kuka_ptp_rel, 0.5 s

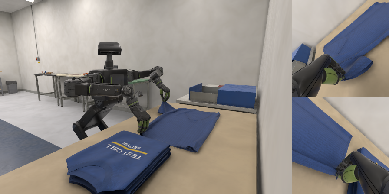R joints 90 59 -94 94 70 -61 41, 555 -313 841, -10 1 -99, 99 0 -10, 0, tips 15 38 125, 21 51 126, 4 48 124, -13 47 122, -28 49 109. L joints 104 57 -101 130 -120 76 -102, 437 187 892, -1 0 -100, -100 0 1, 0, tips 14 -40 125, 23 -49 125, 3 -50 126, -13 -47 122, -28 -49 109. Torso joints 311. Base. Camera 1030 -1020 1202, -53 82 -21, 84 54 0

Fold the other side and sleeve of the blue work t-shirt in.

R: PTP_REL {A1 1.70, A2 -4.67, A3 -0.37, A4 -8.13, A5 6.36, A6 -3.71, A7 -5.62}
R: GRIP(0.2)
L: PTP_REL {A1 3.27, A2 -2.64, A3 1.58, A4 -7.20, A5 5.42, A6 -0.34, A7 -5.60}
